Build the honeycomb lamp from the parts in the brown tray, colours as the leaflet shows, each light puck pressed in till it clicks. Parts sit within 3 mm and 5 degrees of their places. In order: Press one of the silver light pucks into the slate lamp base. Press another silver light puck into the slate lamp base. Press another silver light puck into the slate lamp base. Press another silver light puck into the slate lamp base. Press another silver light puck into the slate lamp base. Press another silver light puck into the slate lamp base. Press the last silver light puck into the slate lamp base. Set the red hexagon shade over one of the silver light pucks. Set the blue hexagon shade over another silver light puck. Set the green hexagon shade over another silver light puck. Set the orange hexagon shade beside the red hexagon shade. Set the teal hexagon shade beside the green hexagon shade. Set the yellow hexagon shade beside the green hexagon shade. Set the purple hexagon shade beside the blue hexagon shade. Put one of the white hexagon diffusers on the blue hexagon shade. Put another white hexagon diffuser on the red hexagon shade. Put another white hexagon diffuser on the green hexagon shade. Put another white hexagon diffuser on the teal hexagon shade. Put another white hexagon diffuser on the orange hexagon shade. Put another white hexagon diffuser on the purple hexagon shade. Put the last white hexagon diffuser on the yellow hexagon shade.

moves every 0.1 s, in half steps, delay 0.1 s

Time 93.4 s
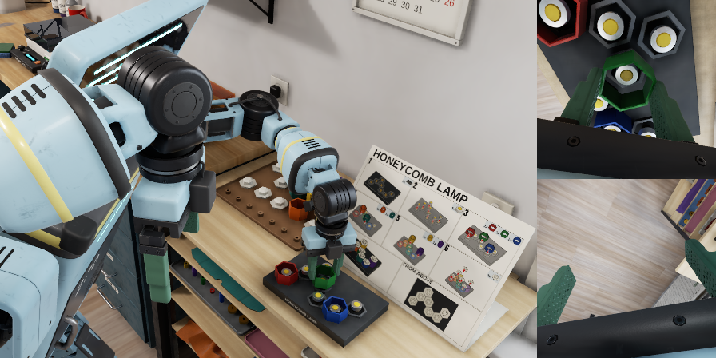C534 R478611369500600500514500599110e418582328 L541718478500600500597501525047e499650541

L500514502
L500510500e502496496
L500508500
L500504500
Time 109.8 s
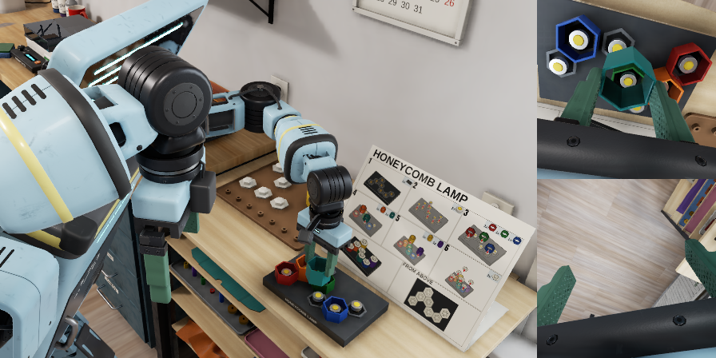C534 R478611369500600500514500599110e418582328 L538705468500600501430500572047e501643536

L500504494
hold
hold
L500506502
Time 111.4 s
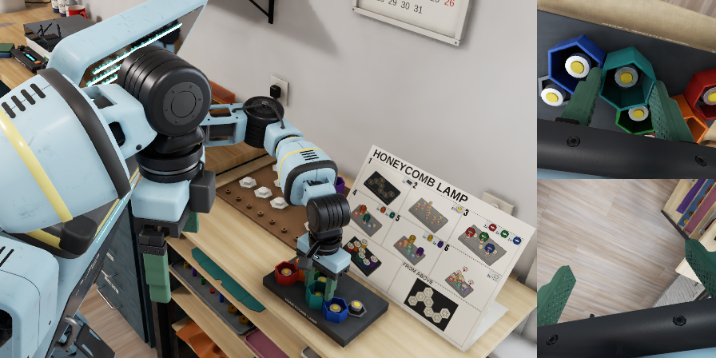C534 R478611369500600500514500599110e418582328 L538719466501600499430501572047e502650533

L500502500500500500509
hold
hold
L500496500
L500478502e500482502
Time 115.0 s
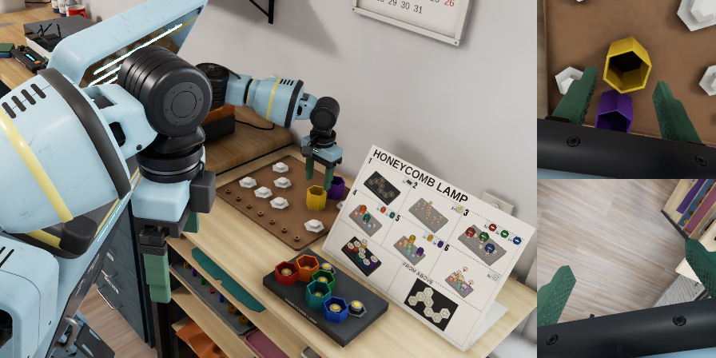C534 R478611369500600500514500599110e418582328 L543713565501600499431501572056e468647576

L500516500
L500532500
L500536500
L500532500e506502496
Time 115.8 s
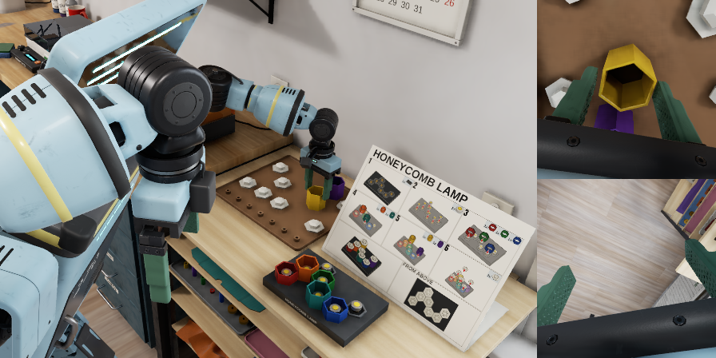C534 R478612369500600500514500599110e418582328 L543721565501600499431501572056e469649575

L500500500500500500495
hold
L500500500500500500495
hold
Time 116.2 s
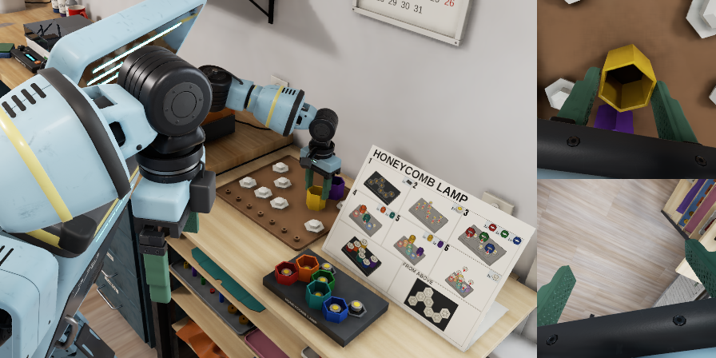C534 R478611369500600500514500599110e418582328 L543721565501600499431501572048e469649575

L500500500500500500495
hold
L500496500500500500495
L500476500500500500504
L494456494
L472450466
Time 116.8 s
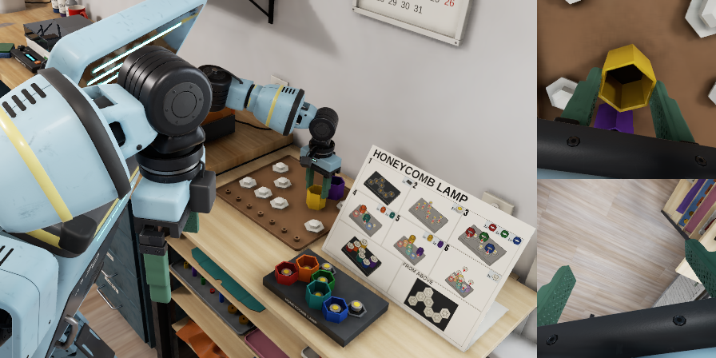C534 R478611369500600500514500599110e418582328 L543719565501600499431501572047e468649575

L450456438
L442464420
L446472412
L454476402
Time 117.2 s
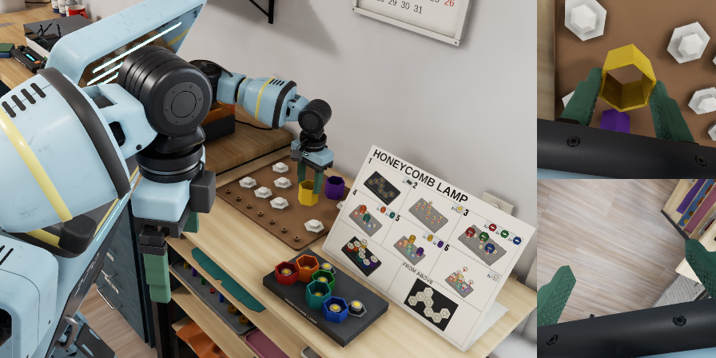C534 R478611369500600500514500599110e418582328 L535710553501600500431501572047e462646579

L464478400500498502500e516490492
L478480394e534486482
L492482394e548488472
L506484394e562490460
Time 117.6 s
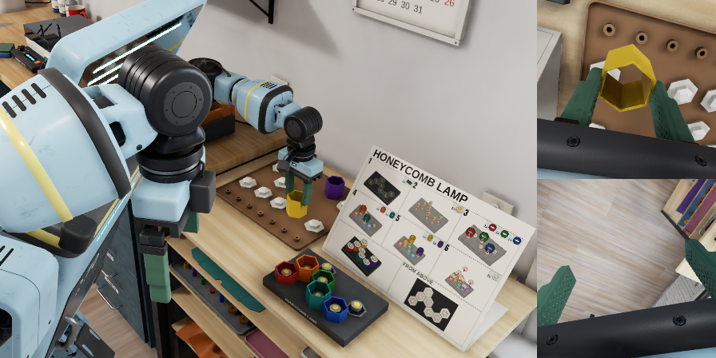C534 R478611369500600500514500599110e418582328 L527705532501600500430501572047e465645577

L520486396e570488450
L534490400
L548490402
L554496410
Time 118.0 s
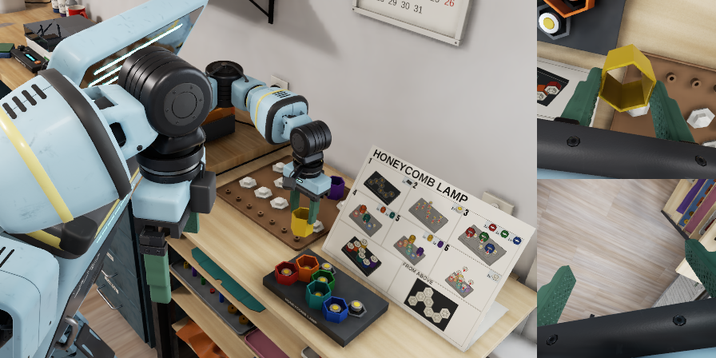C534 R478612369500600500514500599110e419582328 L531702509500600500430500572047e480642566

L558502418
L548510440
L534514462500500498500
L516510484
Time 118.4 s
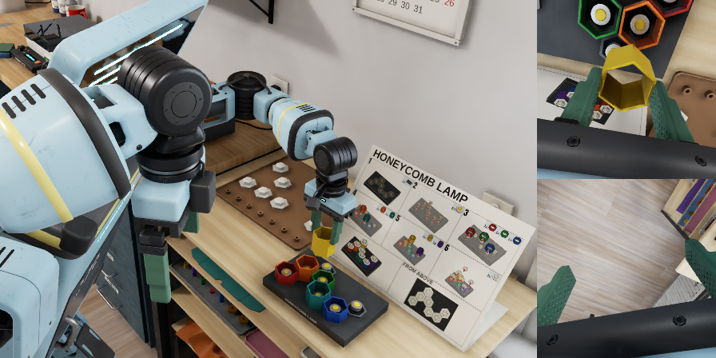C534 R478611369500600500514500599110e418582328 L543702492500600500430500572047e493643551

hold
hold
hold
hold
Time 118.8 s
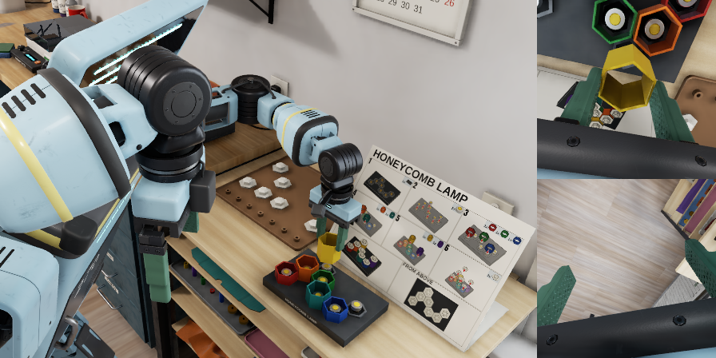C534 R478611369500600500514500599110e418582328 L545704490501600500430501572047e495643549

hold
L500508500
L500516500498500500500e500500500
L500528498
L500536500
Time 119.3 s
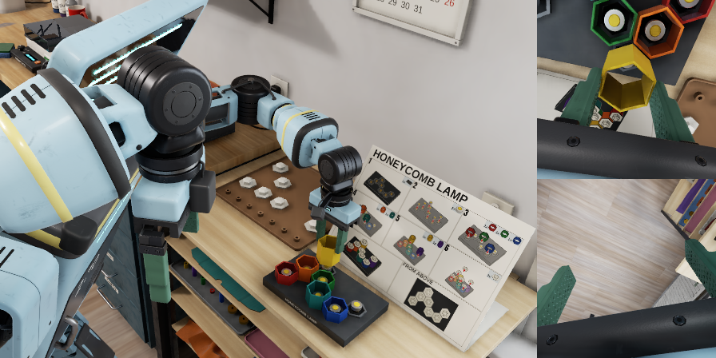C534 R478611369500600500514500599110e418582328 L545706490501600499430501572047e495643549

L500542500
L500536500
L500526500
L500514500
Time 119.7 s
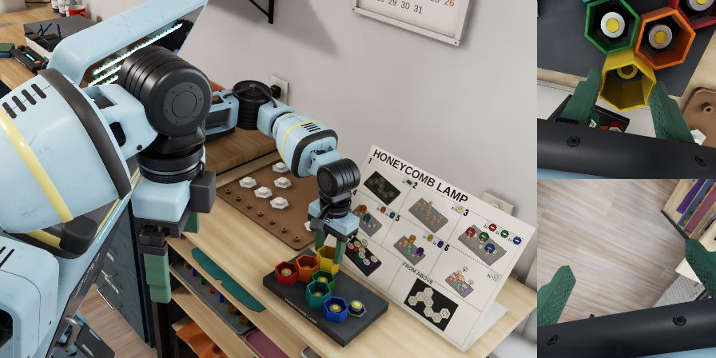C534 R478611369500600500514500599110e418582328 L545715490501600499430501572047e495647548

L500510500
L500510500
hold
hold
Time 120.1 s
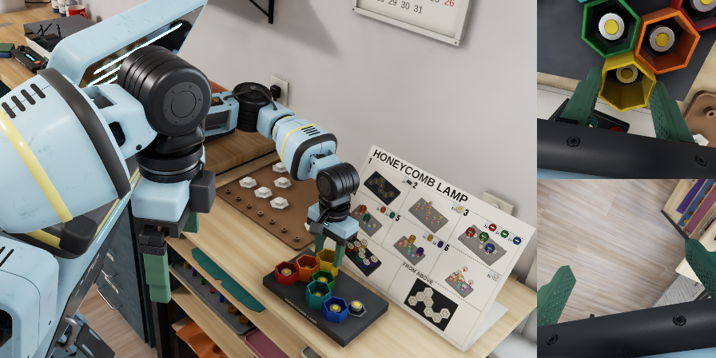C534 R478611369500600500514500599110e418582328 L545716490501600499430501572047e495648548

L500502500500500500510
L500502500500500500509
hold
hold
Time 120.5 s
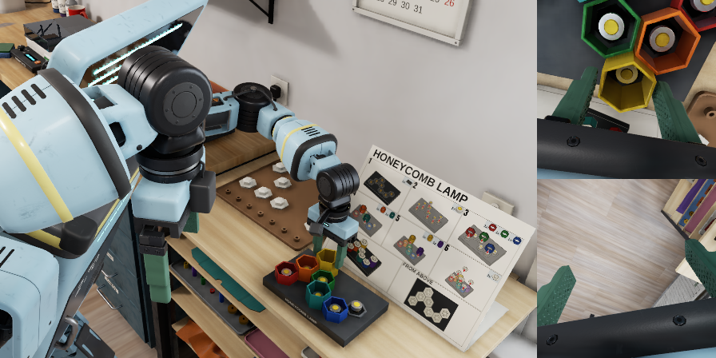C534 R478611369500600500514500599110e418582328 L545716490501600499430501572056e495648548

L500488500
L500466500
L486456518
L462464550
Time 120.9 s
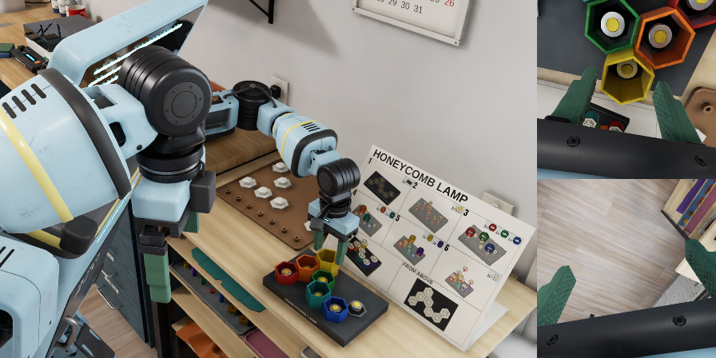C534 R478611369500600500514500599110e418582328 L544712490501600499430501572056e495647548

L446478578e442484576
L444486588
L450492590
L456494594
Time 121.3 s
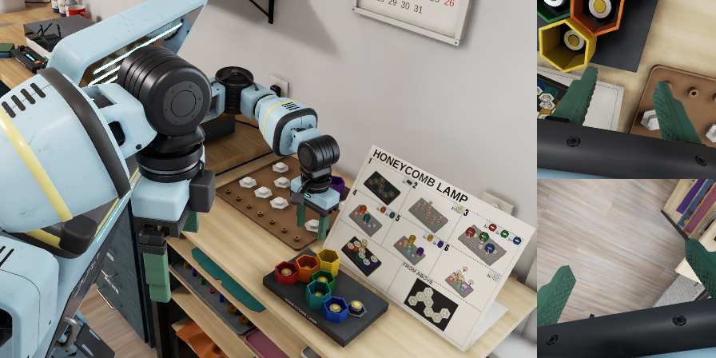C534 R478611369500600500514500599110e418582328 L532707509501600499430502572056e480644566

L466496600
L476498602
L486500604
L500502604
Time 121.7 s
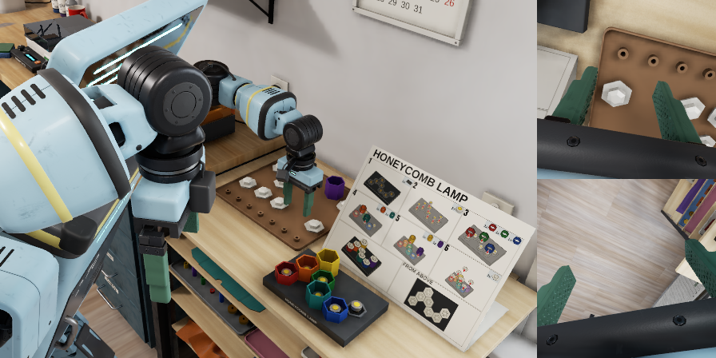C534 R478611369500600500514500599110e418582328 L527706528501600499430502572056e468645575

L516504602
L530504600502502500500e480496510
L544506596e500492500
L556506590
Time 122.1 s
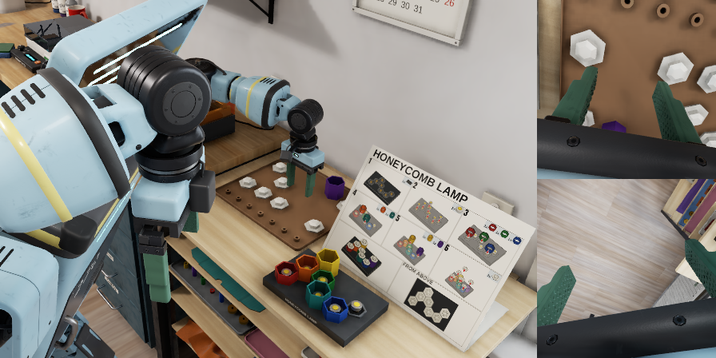C534 R478611369500600500514500599110e418582328 L531707550501600499431501572056e459646580

L564508584
L572508578
L574512570
L574514560
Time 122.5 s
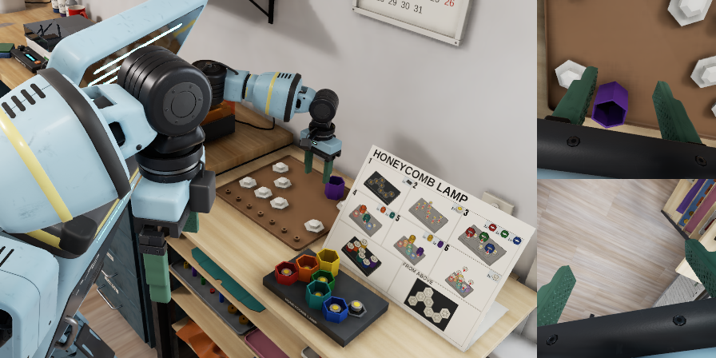C534 R478611369500600500514500599110e418582328 L546709570500600499431501572056e470646574

L566518548
L552520534
L536518520
hold
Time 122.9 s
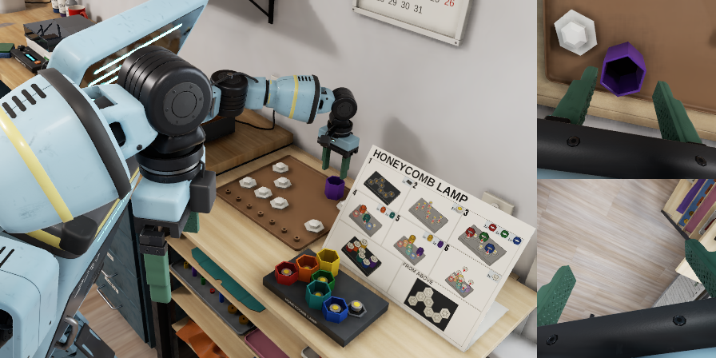C534 R478611369500600500514500599110e418582328 L556713578500600499431501572056e480648567

hold
L500500500
hold
hold
L502516500
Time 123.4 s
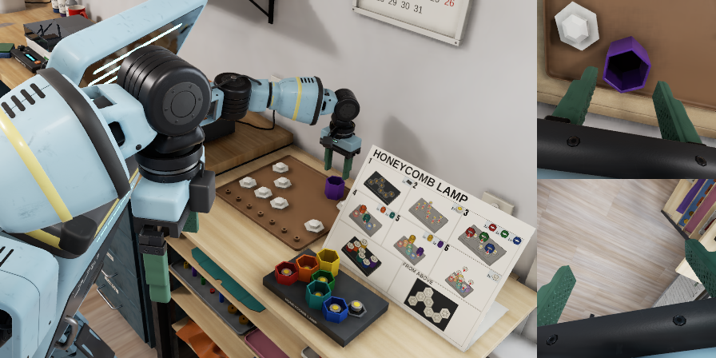C534 R478611369500600500514500599110e418582328 L558713579501600499431501572056e482649564

L502532500
L500536500
L500532500
L500522500
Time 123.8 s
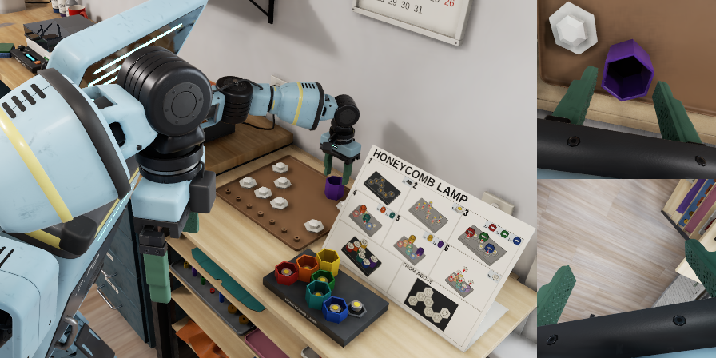C534 R478611369500600500514500599110e418582328 L558719579501600500431501572056e483652563

L502510498
hold
hold
L498500500500500500495
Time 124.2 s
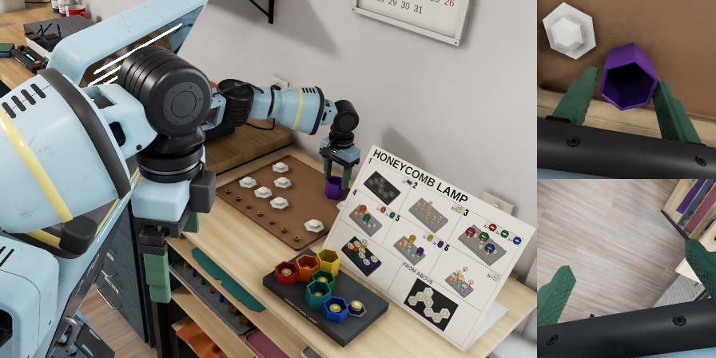C534 R478611369500600500514500599110e418582328 L558721579501600500431501572056e484653563

hold
L500500502500500500495
hold
L500500500500500500495
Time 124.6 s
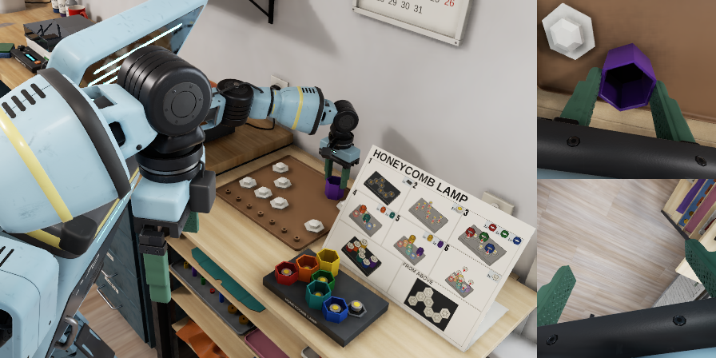C534 R478611369500600500514500599110e418582328 L558721579501600500431501572048e483653563

hold
L500496500500500500495
L500478498500500500504
L496458494e488474512
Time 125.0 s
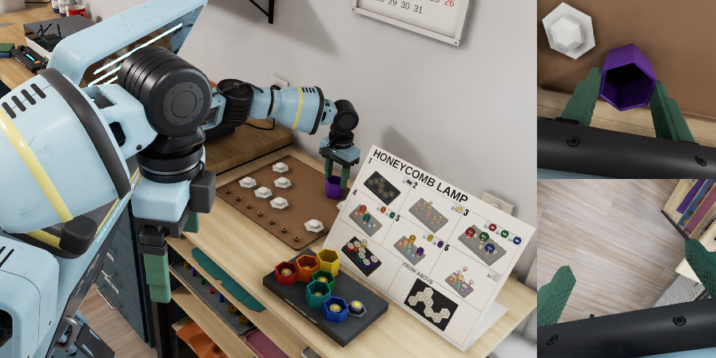C534 R478611369500600500514500599110e418582328 L558720578501600499431501572047e483652563

L476458478
L454468458
L442478444
L436478432
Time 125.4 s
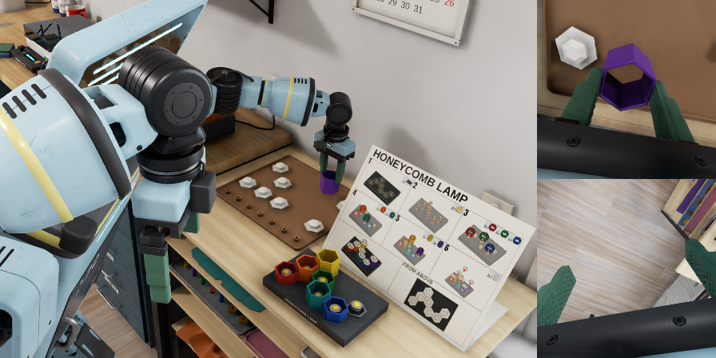C534 R478612369500600500514500599110e418582328 L551713572501600500431501572047e476648569

L434478422
L436480416
L440482412
L446482410e482490510
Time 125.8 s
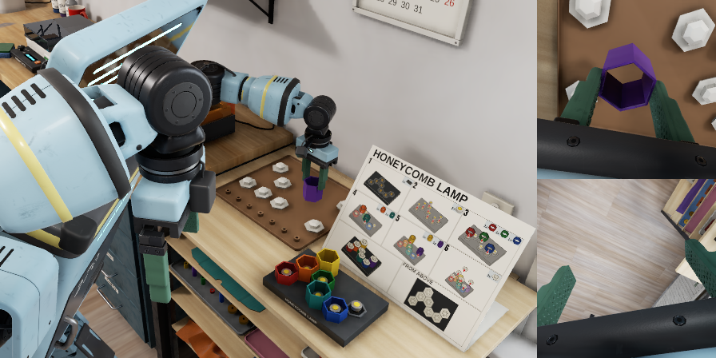C534 R478611369500600500514500599110e418582328 L538709556501600500431501572047e465646577

L452482406
L460484404
L468484400
L476484396
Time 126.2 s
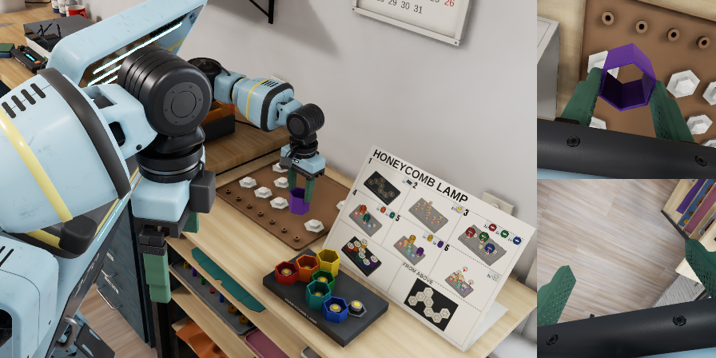C534 R478611369500600500514500599110e418582328 L528704532501600500431501572047e465645577

L486486396e548488470
L498488396e560484458
L510488396500498500500
L520490398
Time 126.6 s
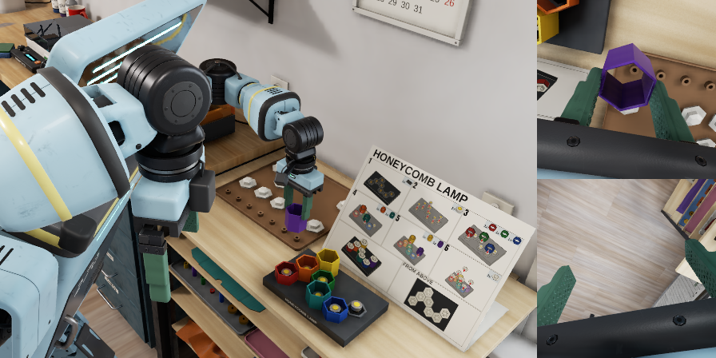C534 R478611369500600500514500599110e418582328 L526702513501600500431501572047e473643572

L530490398
L540492402
L546494406e564490418
L552496408e560490412
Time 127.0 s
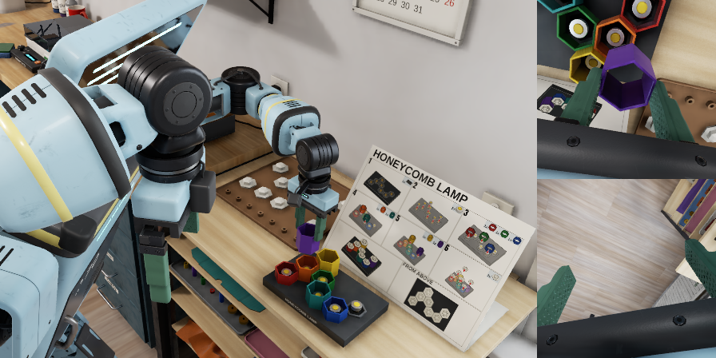C534 R478611369500600500514500599110e418582328 L535700488500600500430500572047e492641552

L560498414e552496412
L564500416e546500408
L568502420
L570508426
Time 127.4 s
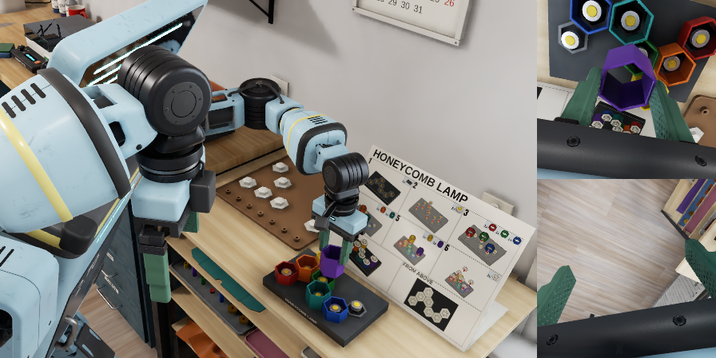C534 R478611369500600500514500599110e418582328 L547700472500600500430500572047e501640537

L562516438
L546520458
L526518478
L510510494
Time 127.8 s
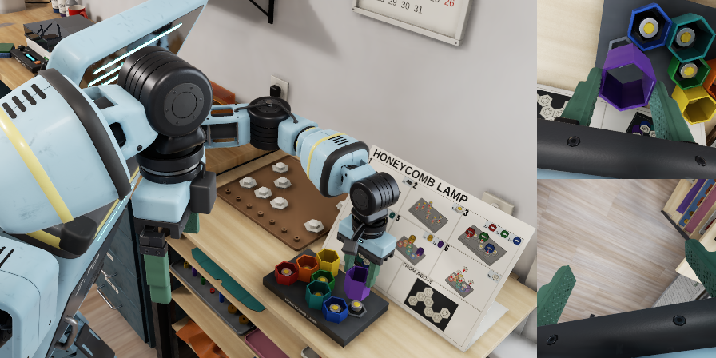C534 R478612369500600500514500599110e418582328 L558703460500600500430500572047e506643518

L504502500
hold
hold
L498506500
L498514502
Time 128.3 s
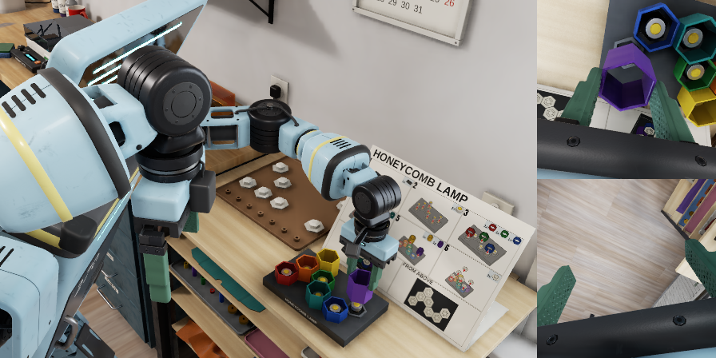C534 R478611369500600500514500599110e418582328 L559704460501600500430501572047e507644517

L500528502498500500500
L502538502
L500542500
L500536500e500510498
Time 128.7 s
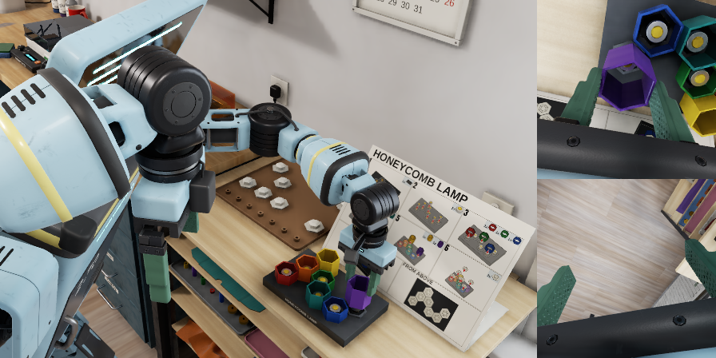C534 R478611369500600500514500599110e418582328 L559709460501600499430501572047e507647517

L500526500
L500514500
L500510500
L500510500
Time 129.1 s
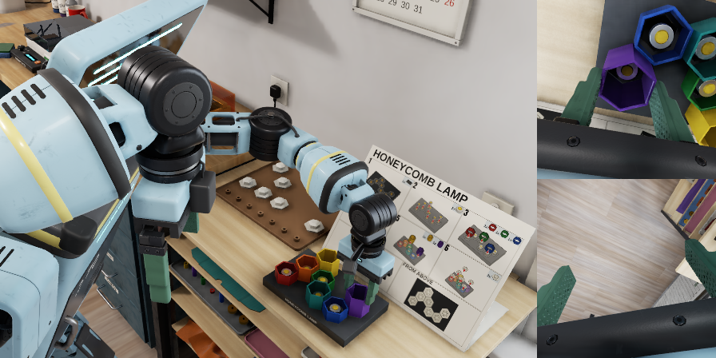C534 R478611369500600500514500599110e418582328 L559715460501600499430502572047e507649517

hold
hold
L500502500500500500510
L500502500500500500509
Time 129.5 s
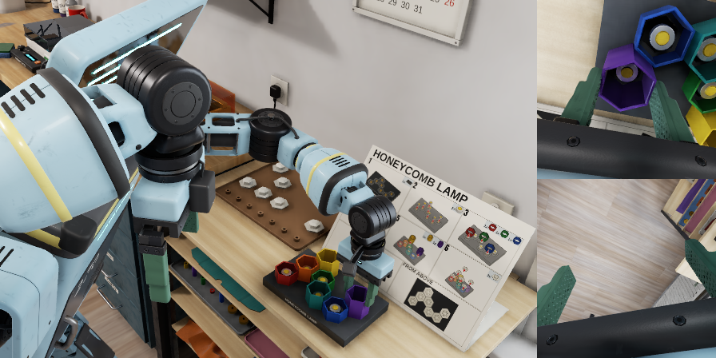C534 R478611369500600500514500599110e418582328 L559716460501600499430501572047e507650516

L500502500
hold
L500496500
L498476500
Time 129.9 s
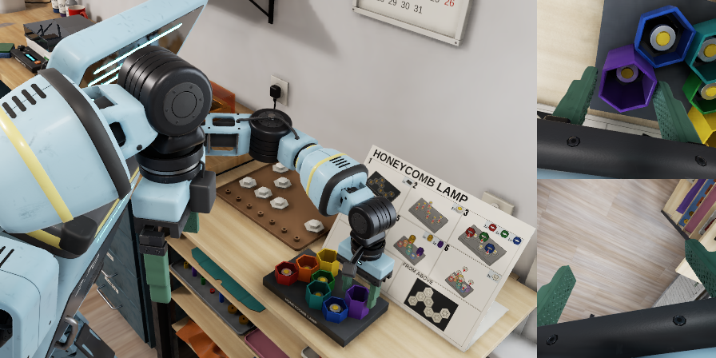C534 R478611369500600500514500599110e418582328 L559716460501600499430501572056e507650516

L490456504500502500495
L456454516500508500500
L420466530500514500495
L404480540500522500500e476478586
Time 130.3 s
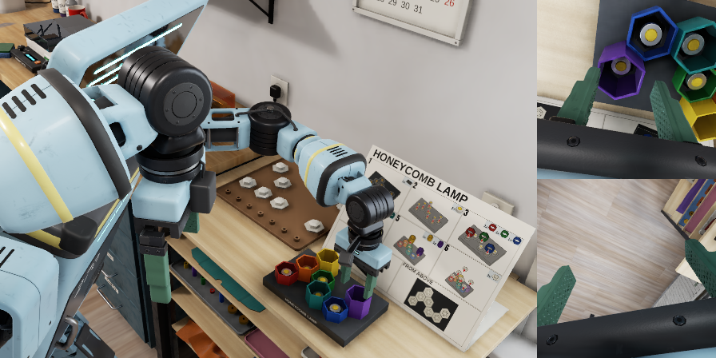C534 R478611369500600500514500599110e418582328 L555709461501600499432501573051e506646521

L398490546500528500495
L400498552500530502500
L404502560500532502495
L414506572500534502500
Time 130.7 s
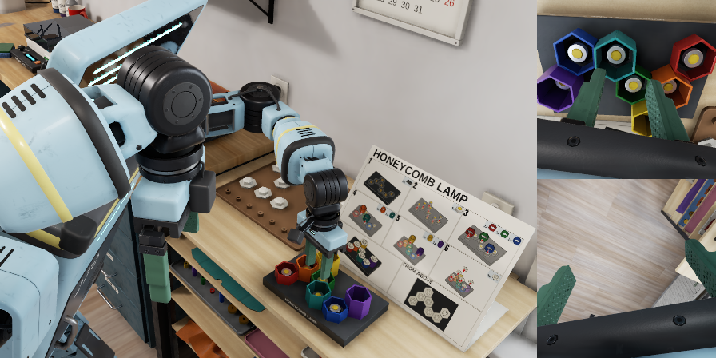C534 R478611369500600500514500599110e418582328 L531706472502600499450502586036e497643545

L422508582502536502500e444498586
L440512592502536502500e436500584
L462516602500538502500e428506582
L488518606500538502500e428510572
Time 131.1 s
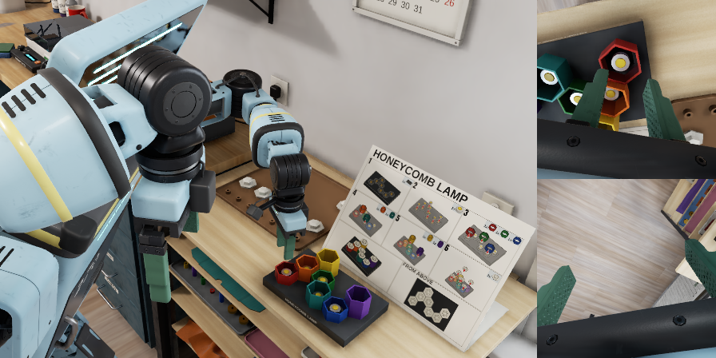C534 R478611369500600500514500599110e418582328 L518708488502600499471501596036e487643559

L510520608500536500500e432510560
L532518602502534500500
L546520598502534500500
L558520592500534500500
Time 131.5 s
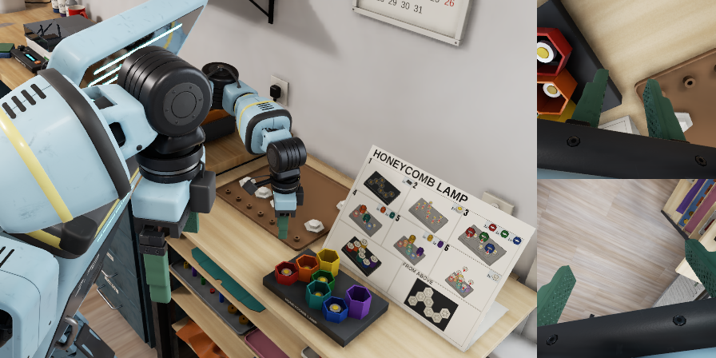C534 R478612369500600500514500599110e419583328 L519712511501600499497501600036e473646572

L566522588500532500500
L570522582502528500500
L568522572502524500500e514502490
L556524554502516500500e516500488
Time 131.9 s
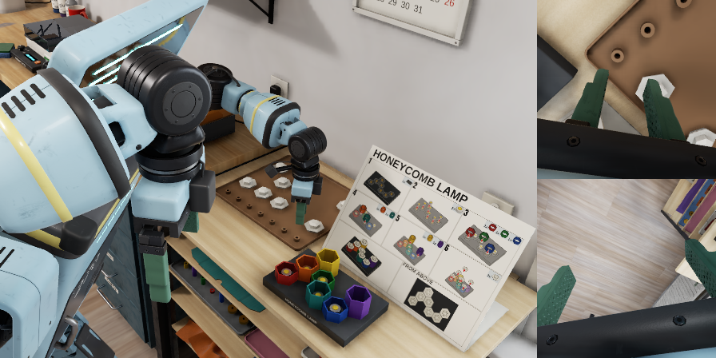C534 R478611369500600500514500599110e418582328 L534717532500600499523501597036e471648573

L538522536500508498500
L518514516
L506504504
hold
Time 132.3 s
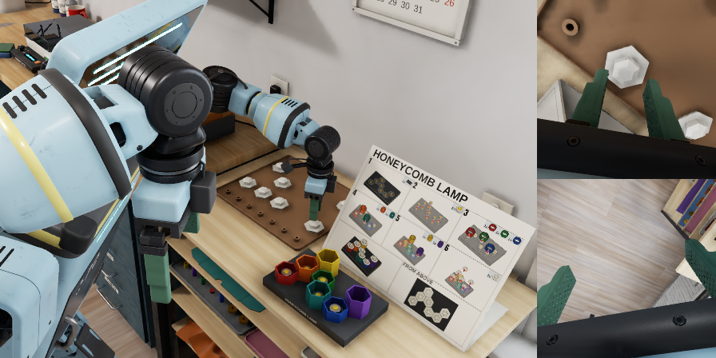C534 R478612369500600500514500599110e418582328 L541721539500600499528501596036e473648572

hold
L500516498
L502534496
L502540496
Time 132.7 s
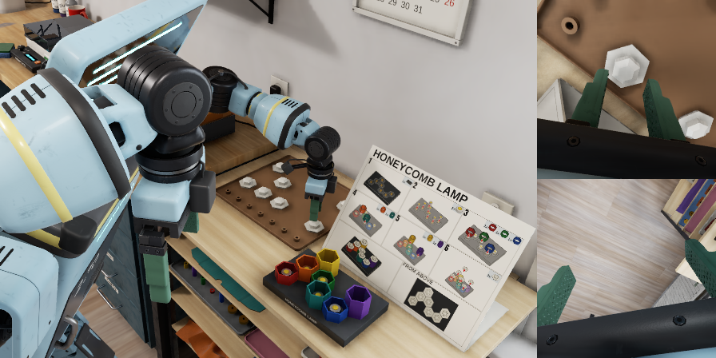C534 R478611369500600500514500599110e418582328 L541722539501600499528501596036e473649572

L500534498
L500522500
L500510502
hold
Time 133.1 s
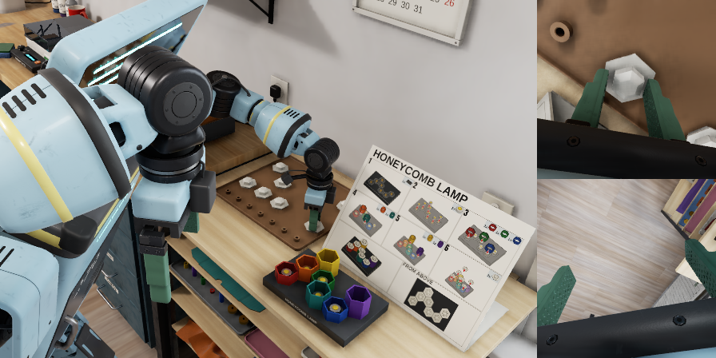C534 R478611369500600500514500599110e418582328 L541729538501600499528500596036e475651571

L500500500
L500500500500500500495
hold
L500500500500500500495
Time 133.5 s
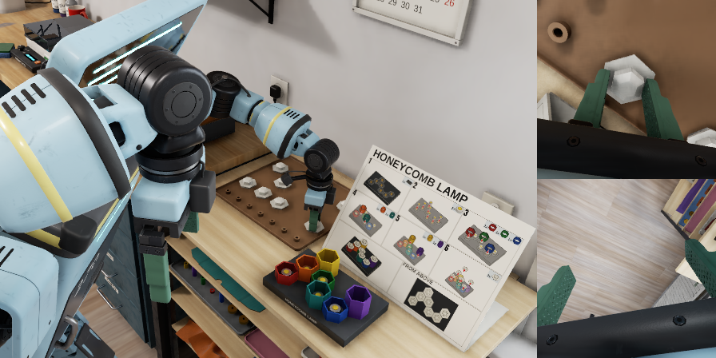C534 R478611369500600500514500599110e418582328 L541729538501600499528500596031e475651571

hold
L500500500500500500495
hold
L500496500500500500495
L500478498500500500504
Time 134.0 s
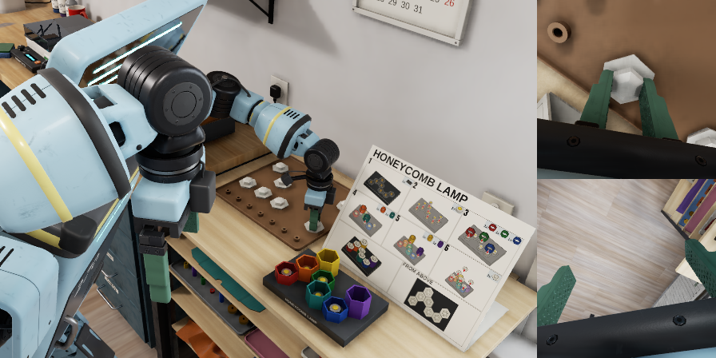C534 R478611369500600500514500599110e418582328 L541729538501600499528500596027e475651571

L496458492
L474452468
L452456440e490480508
L446464422
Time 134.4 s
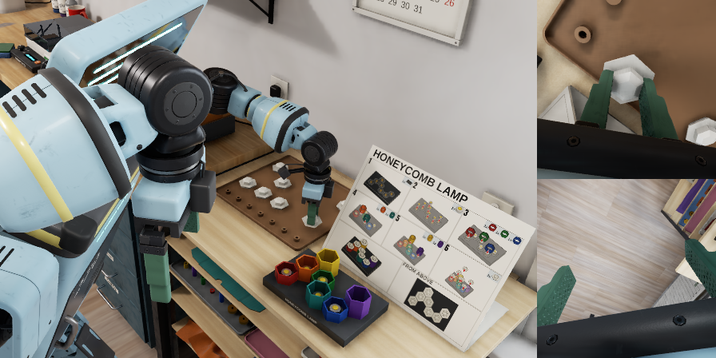C534 R478611369500600500514500599110e418582328 L537721534501600499528500596027e473649572

L448470414
L454476408
L462476404
L472478400e546488462
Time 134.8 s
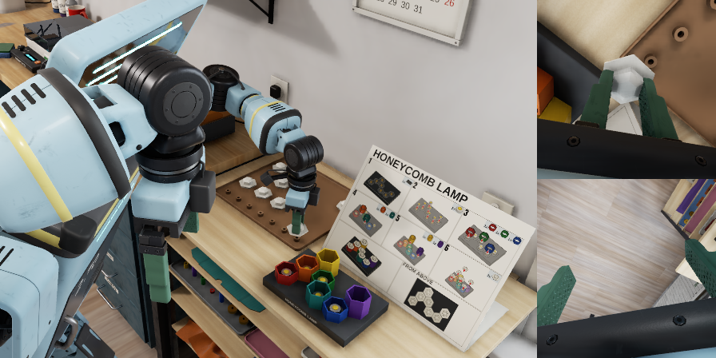C534 R478611369500600500514500599110e418582328 L527715515501600500528500596027e474647571

L484478398e554486452
L498480398500498500500e560488440
L510482398e564490428
L526484398
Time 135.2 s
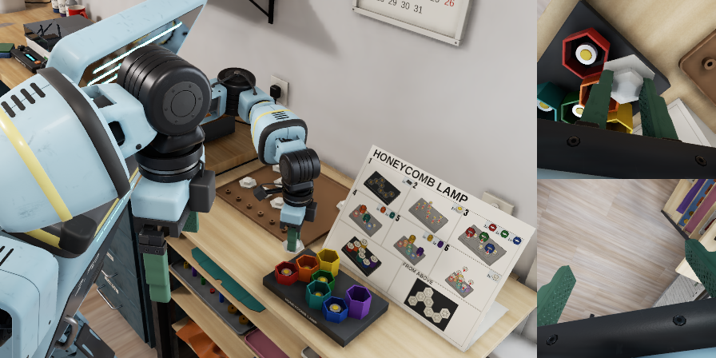C534 R478611369500600500514500599110e418582328 L525710492501600500527500596027e485644561

L538486402500500500500
L548486406
L556490412
L564496420e538500410
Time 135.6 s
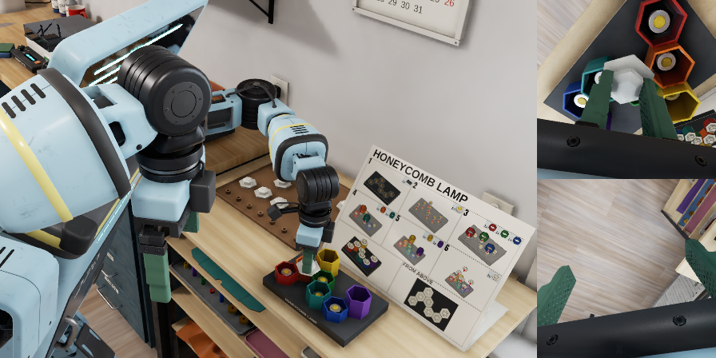C534 R478611369500600500514500599110e418582328 L535707469500600500527500596027e501643538

L564502428e530502414
L552508446e520506432
L534512466e512508454
L518508486
